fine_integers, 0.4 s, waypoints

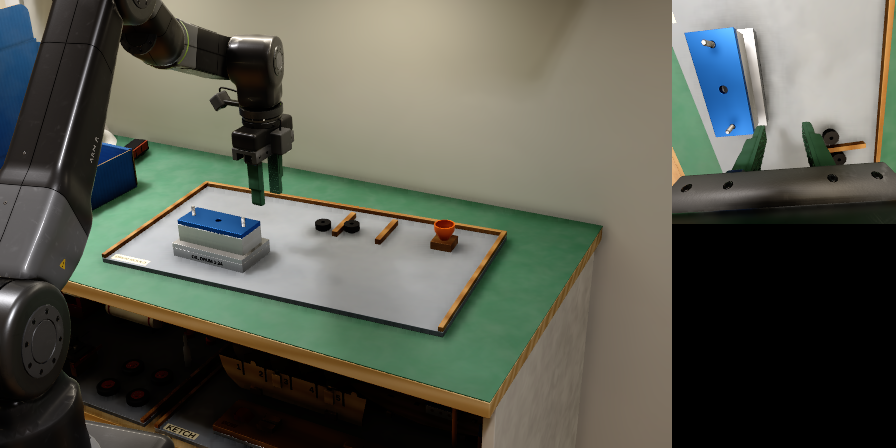R 703 -34 103, -1 1 -100, 98 -21 -1, 42. Camera -561 -582 720, 85 29 -44, 30 -95 -4
70341,-3417,10301,-24356,-19696,23,4173

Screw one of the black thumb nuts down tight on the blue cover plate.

76104,-9977,7301,-24287,-19803,-37,4173
